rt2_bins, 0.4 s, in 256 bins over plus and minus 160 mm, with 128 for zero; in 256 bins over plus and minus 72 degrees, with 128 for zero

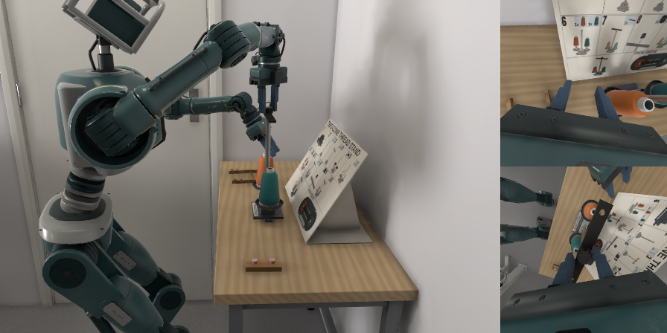R 476 64 343, 1 1 -100, 90 45 1, 36. L 549 223 153, 51 -29 -81, -50 -86 0, 44. Base. Camera 126 -1149 594, 22 92 -33, 97 -23 1

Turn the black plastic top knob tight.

0 128 127 128 127 128 211 172 128 128 128 128 128 128 152 128 128 128
